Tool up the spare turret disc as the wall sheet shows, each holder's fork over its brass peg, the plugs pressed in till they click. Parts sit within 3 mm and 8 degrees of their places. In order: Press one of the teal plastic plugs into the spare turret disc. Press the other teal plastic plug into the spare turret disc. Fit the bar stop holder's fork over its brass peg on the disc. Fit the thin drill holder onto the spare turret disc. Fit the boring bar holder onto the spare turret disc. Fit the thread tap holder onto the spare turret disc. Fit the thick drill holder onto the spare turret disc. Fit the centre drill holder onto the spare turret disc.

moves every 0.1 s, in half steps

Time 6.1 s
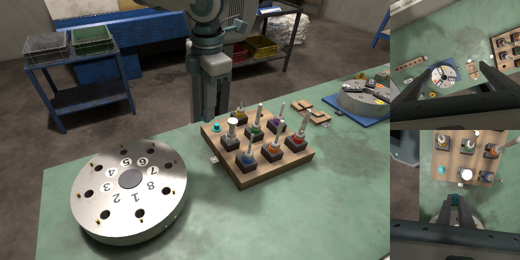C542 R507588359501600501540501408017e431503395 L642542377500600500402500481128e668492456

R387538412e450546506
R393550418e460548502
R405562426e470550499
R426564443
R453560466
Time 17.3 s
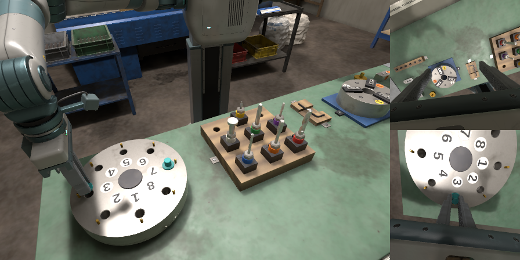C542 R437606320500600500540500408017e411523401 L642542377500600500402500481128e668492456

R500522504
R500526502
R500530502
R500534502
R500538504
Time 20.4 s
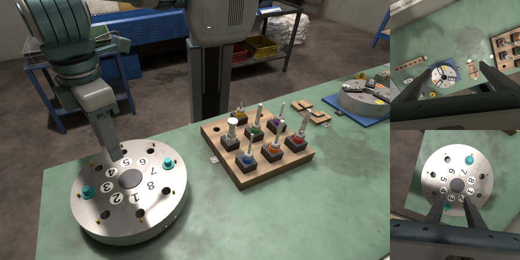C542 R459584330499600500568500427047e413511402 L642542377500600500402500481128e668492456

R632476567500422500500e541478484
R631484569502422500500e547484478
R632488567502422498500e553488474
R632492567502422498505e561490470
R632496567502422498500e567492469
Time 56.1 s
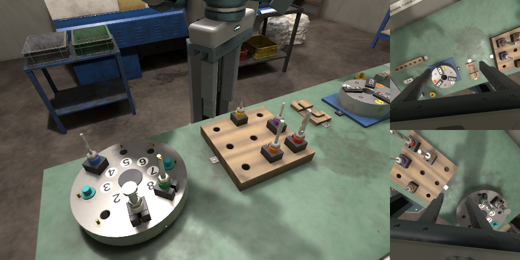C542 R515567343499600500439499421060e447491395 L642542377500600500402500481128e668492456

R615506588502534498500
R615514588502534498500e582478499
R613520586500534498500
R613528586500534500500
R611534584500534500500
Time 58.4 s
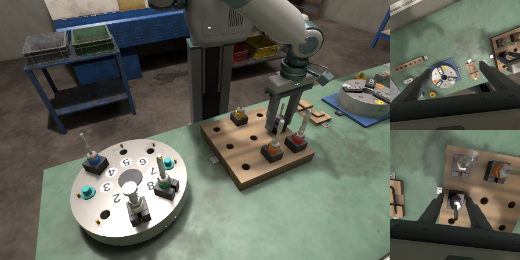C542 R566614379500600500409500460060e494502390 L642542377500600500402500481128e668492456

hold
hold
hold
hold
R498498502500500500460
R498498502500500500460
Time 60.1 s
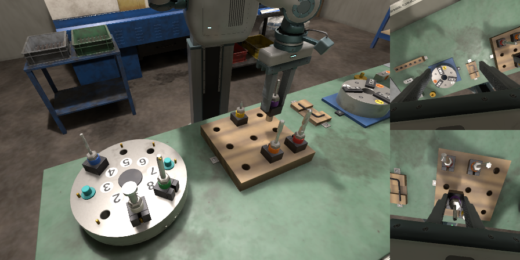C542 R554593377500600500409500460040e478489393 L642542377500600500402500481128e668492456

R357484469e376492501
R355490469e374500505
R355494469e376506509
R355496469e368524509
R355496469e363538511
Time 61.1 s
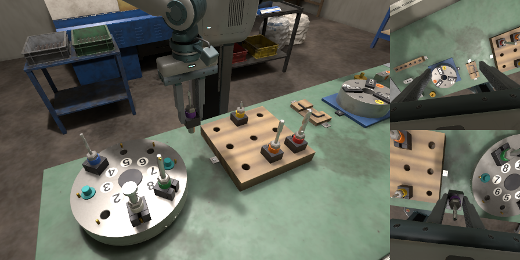C542 R495592363500600500409501459040e423498401 L642542377500600500402500481128e668492456

R355496469e392556542
R355496469
R355496469
R359500469
R367506471498502502500
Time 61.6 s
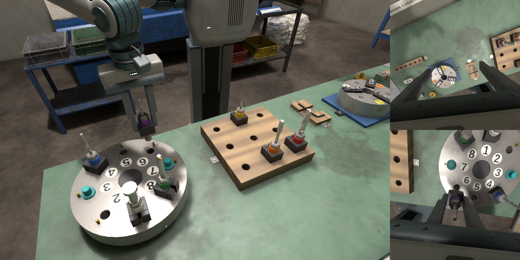C542 R466592357501600501409501459040e402508412 L641542377500600500402500481128e668492456

R391514478
R425520485
R456520492
R480512497500500500500e500502500
R494502500e504500496
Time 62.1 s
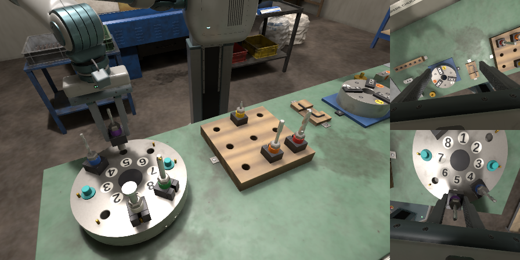C542 R450596353500600500408500460040e395513417 L641542377500600500402500481128e668492456

Re506494496
hold
hold
hold
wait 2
R504494504
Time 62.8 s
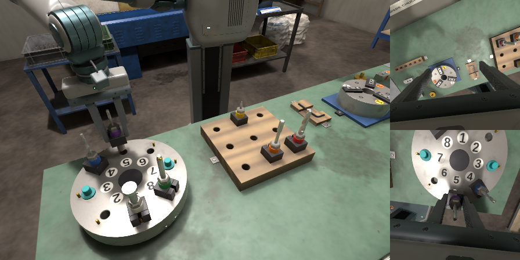C542 R450597353500600500408500460040e395513417 L641542377500600500402500481128e668492456

hold
R504494504
hold
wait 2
R502504502
R502516502
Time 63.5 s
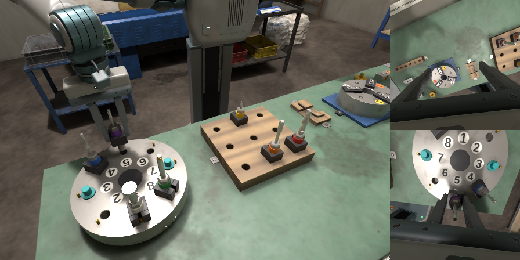C542 R450597353500600500408500460040e395513417 L641542377500600500402500481128e668492456

R500526502e504524488
R500532502e500536488
R500532502
R502534502
R502532504
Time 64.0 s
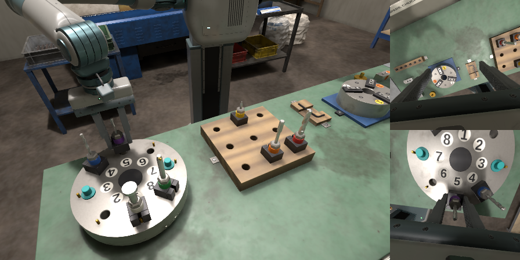C542 R450604353500600500408500460040e395518416 L641542377500600500402500481128e668492456

R502526504
hold
hold
hold
R502500504500500500520
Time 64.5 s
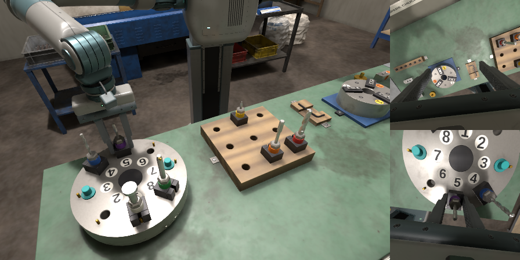C542 R450608353500600500408500460040e395520415 L641542377500600500402500481128e668492456

hold
R500500502
hold
R498494502
R500472502
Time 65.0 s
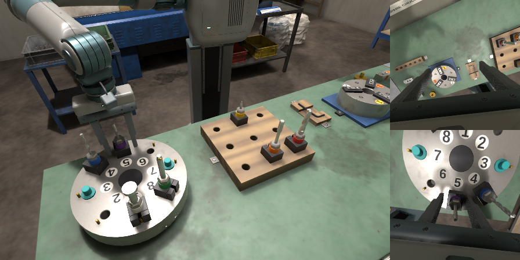C542 R450608353500600500408500460060e395520415 L642542377500600500402500481128e668492456

R500442502
R502408502
R504382504e508454506
R516370505e518444501
R534368505
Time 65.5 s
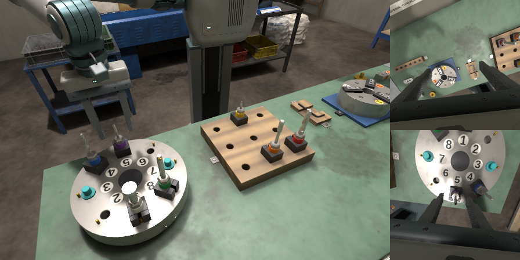C542 R451590353500600500408500460060e395513417 L641542377500600500402500481128e668492456

R562382506
R588400509
R612430510
R626458511e584454449
R636480513
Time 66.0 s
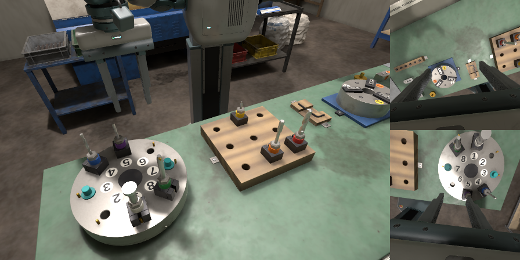C542 R468572354500600500408500460060e405502411 L642542377500600500402500481128e668492456

R640492513
R642498513
R640498511
R640498511e612480452
R640498513e616480456
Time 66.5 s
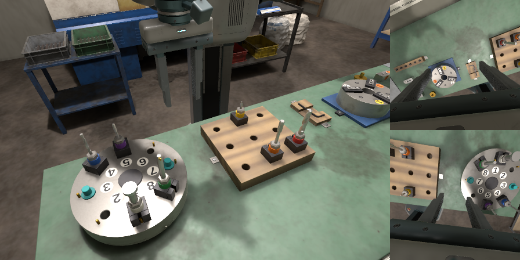C542 R497571356499600500408500460060e425497401 L642542377500600500402500481128e668492456

R640498513e620482460
R640498513
R640498513
R640500511
R640500511
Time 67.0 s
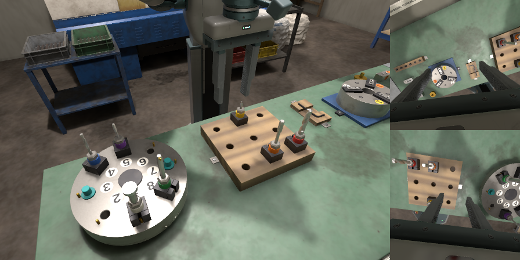C542 R526571357499600500408499460060e450494393 L642542377500600500402500481128e668492456

R640500511
R640498513
R638500513e636508495
R638504513
R634514513
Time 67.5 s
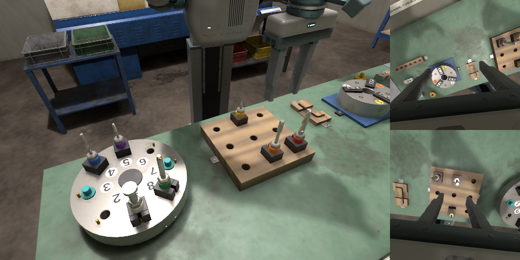C542 R555571359499600500408500460060e477495391 L642542377500600500402500481128e668492456

R618532510
R598552510
R562576506
R532598503
R510616502
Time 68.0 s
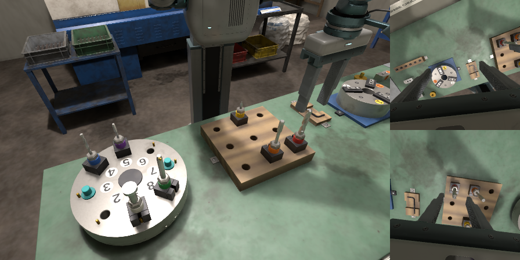C542 R574583360499600500408499460060e495503390 L642542377500600500402500481128e668492456

R502628502
R498630502
R498622502
R498598502
R498570504e512542494
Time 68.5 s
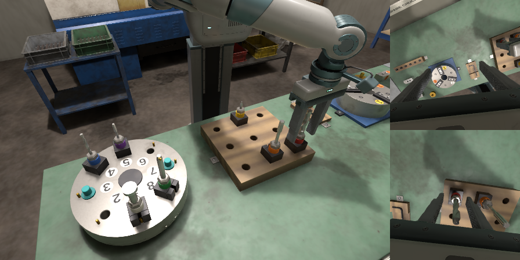C542 R575608360500600500408500460060e497517387 L642542377500600500402500481128e668492456

R498540502
hold
R498504502
hold
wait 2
R496498502
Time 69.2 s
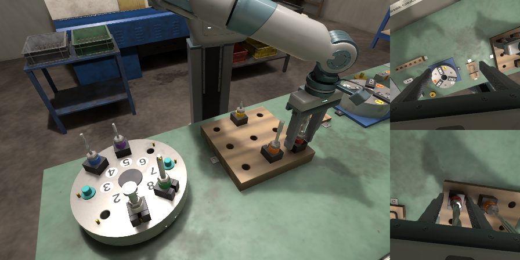C542 R575614360500600500408500460060e498519386 L642542377500600500402500481128e668492456

R494498502
hold
R494498502
hold
hold
hold
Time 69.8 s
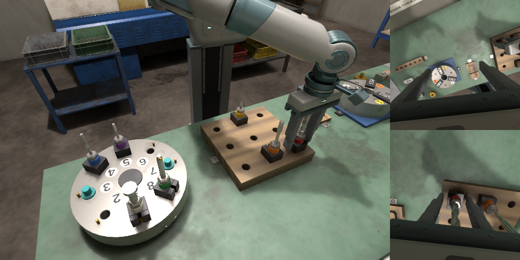C542 R574614360500600500408500460060e497519386 L642542377500600500402500481128e668492456

R498498502500498500460
R498498502500498500460
R498498502500500500460
R498498502500500500490
R498486502500500500490
R498462502500500500490
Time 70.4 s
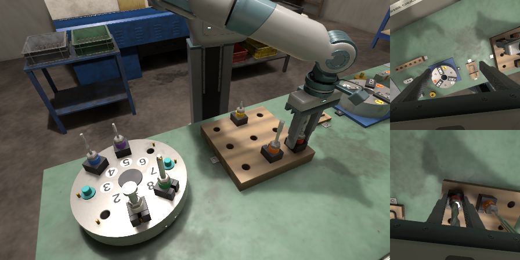C542 R574614360499600500409500460040e497519386 L642542377500600500402500481128e668492456

R498430502
R498398502
R494374502
R490358502
R476356499500504500500
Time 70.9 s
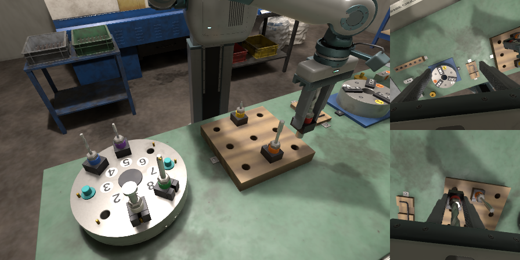C542 R573592360500600500408500460040e495509388 L642542377500600500402500481128e668492457

R454360498500510500500
R428374497500516500500
R402390496500522500500e415434513
R384412496500526500500e399442512
R368434493500528500500e387454512
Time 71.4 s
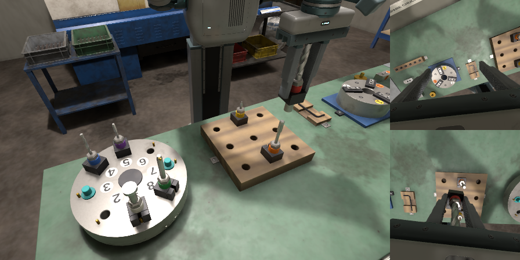C542 R557569359500600500404500472040e481494391 L642542377500600500402500481128e668492456

R360456493500530500500e379468511
R354476493502532500500e377482511
R352490492502532500500e375492513
R352502492502532500500e377500515
R352508492500532500500e379504519
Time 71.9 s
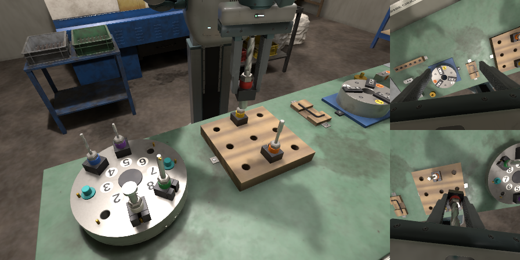C542 R528566357500600500400500494040e454489395 L642542377500600500402500481128e668492457

R352514492500532500500e383510524
R352518492500532502500e387516526
R354524493500532502500e391522528
R356532493500532500500e395528530
R360542493500530500500e399532532
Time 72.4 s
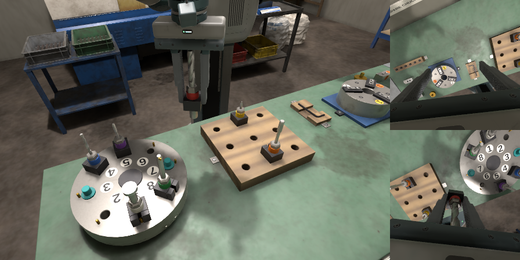C542 R498572355500600500401500517040e429492401 L642542377500600500402500481128e668492456

R364550493500530500500e407538531
R368560493500528500500e413544529
R380572495500524500500e423550525
R400586496500518500500e435564516
R426588499500512502500e450576504
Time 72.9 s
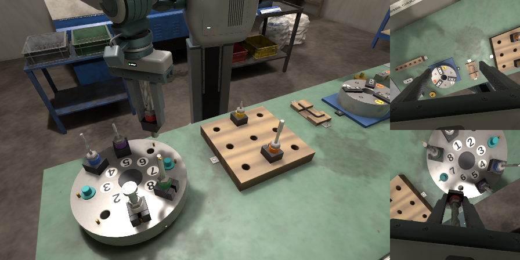C542 R473587354501600500406501534040e410501408 L642542377500600500402500481128e668492456

R454576500e472564495
R478552501e488540494
R492526502500502500500
hold
hold
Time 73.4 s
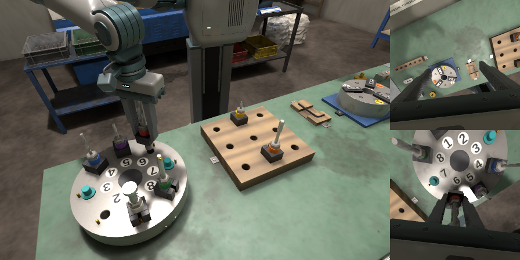C542 R469596353500600500407500536040e406510408 L642542377500600500402500481128e668492456

hold
hold
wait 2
R504496504
hold
hold
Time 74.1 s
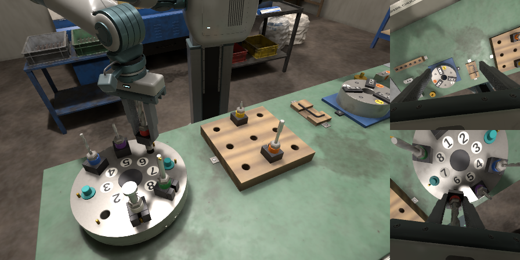C542 R469597354500600500407500536040e406510408 L642542377500600500402500481128e668492456

hold
hold
R502504502
R502514504
R500524504
R500530502
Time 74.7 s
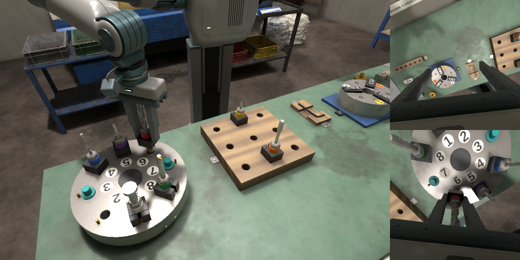C542 R469600354500600500407500536040e406511407 L642542377500600500402500481128e668492456

R500532502
R502534502
R500530502
R500526502
R500516504
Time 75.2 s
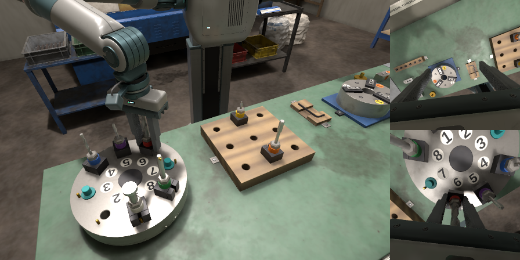C542 R469607354500600500407500536040e406514406 L642542377500600500402500481128e668492456

hold
hold
hold
R502500502500500500520
hold
hold
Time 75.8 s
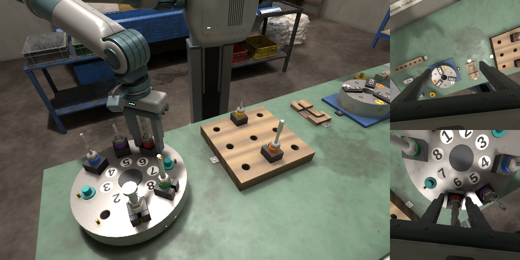C542 R469608354500600500407500536060e407515406 L642542377500600500402500481128e668492456

hold
R498484502
R498460502
R500426502e500468510
R500396502e501454514
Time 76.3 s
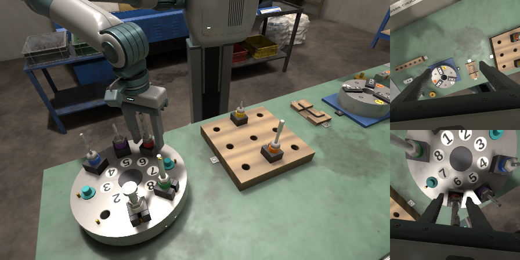C542 R469603354500600500407500536060e406513407 L642542377500600500402500481128e668492456

R500376504e501446518
R502364504e505444518
R512366510500496500500e511444514
R529372519500490500500e522444509
R553394532500482500500
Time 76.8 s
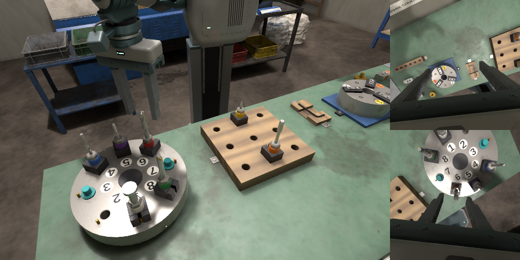C542 R471577355500600500406500534060e407501411 L642542377500600500402500481128e668492456

R576426545500476500500
R596456556500470500500
R610480562500466500500
R616492566500462500500e571472469
R620500569502462500500
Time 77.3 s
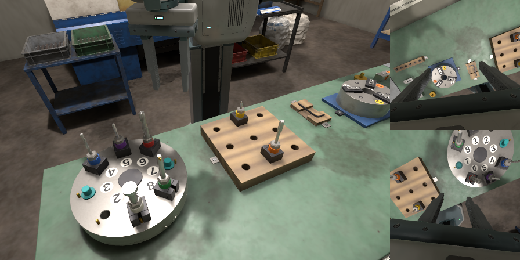C542 R490567365500600499401500514060e416494407 L642542377500600500402500481128e668492456

R619504571502460500500
R619512571500460500500
R618522568500460498500
R616532566500460498500e596496462
R612544564502462498500
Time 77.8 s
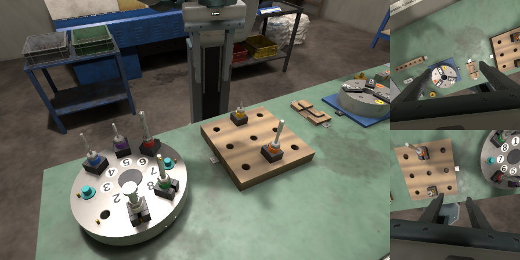C542 R513570377500600500401500489060e434490400 L642542377500600500402500481128e668492456

R608556562500462498500
R598574558500464498500
R586588551500468498500
R567606541500476498500
R543620528e561562464
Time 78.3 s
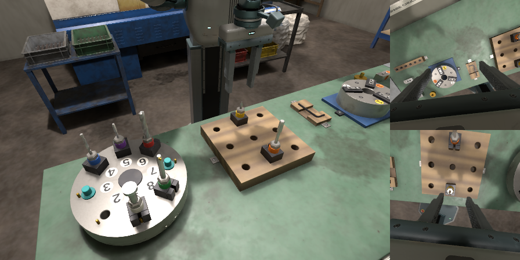C542 R535586388500600500407500463060e453496392 L642542377500600500402500481128e668492456

R521626517500492498500e545568468
R508624508
R500608504
R498584504
R498554502
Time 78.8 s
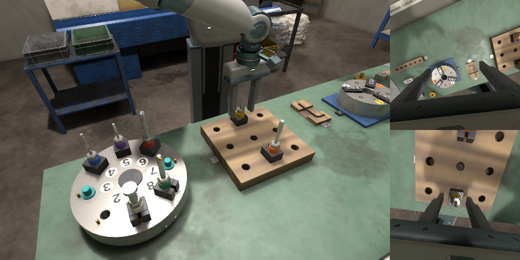C542 R538610390500600500409500459060e460509386 L642542377500600500402500481128e668492456

R498528502500500500500
R498510502
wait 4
R496498502
hold
R496498500
hold
hold
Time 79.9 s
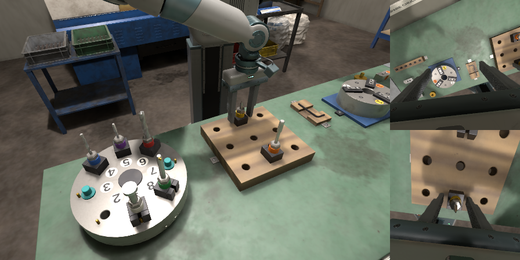C542 R538614390500600500409500459060e460511385 L642542377500600500402500481128e668492456

hold
R498498502500500500460
R498498502500500500460
R498498502500500500460
R498498502500500500490
R498494502500500500490
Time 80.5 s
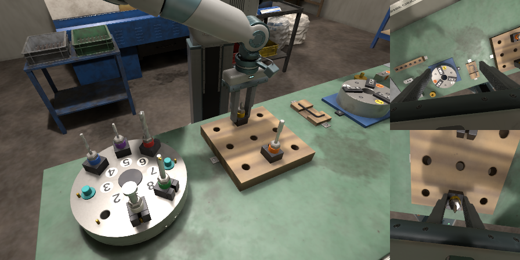C542 R538614390500600500409500459040e461511385 L642542377500600500402500481128e668492456

R498474502500500500490
R498448502
R498416502
R496394502e481440521
R490390496e473440523
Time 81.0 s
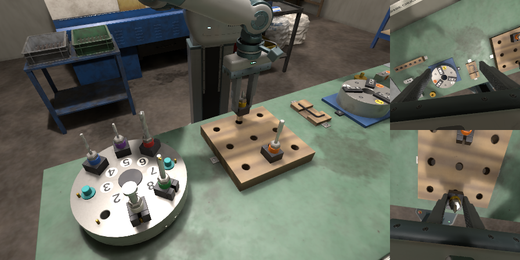C542 R538601390500600500409500459040e459505387 L642542377500600500402500481128e668492457

R479396483500496500500e465450523
R457410460500486500500e443470520
R434420439500472500500e425486519
R415434421500454500500e411502519
R405446412500440500500e411516517
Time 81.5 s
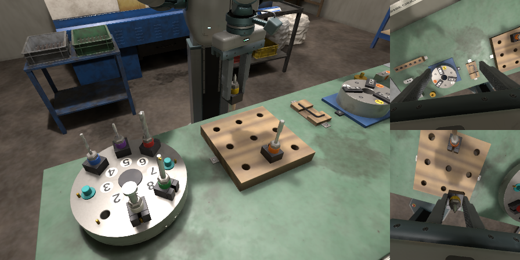C542 R527584379500600500417500444040e446498392 L642542377500600500402500481128e668492456

R399456408500426500500e415526515
R399464406498418500500e421532513
R398470404498414500500e429532513
R398476404498412500500e440534512
R398480404500412500500e448534510
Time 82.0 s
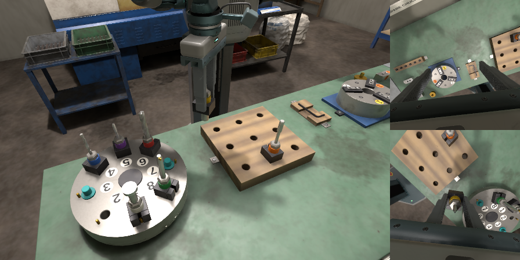C542 R506578360500600500462500408040e430504396 L642542377500600500402500481128e668492456

R398482404500410500500e458534506
R398486404500410502500e468532505
R396490402498410502500e478528501
R398492402498412500500
R398494402498412500500
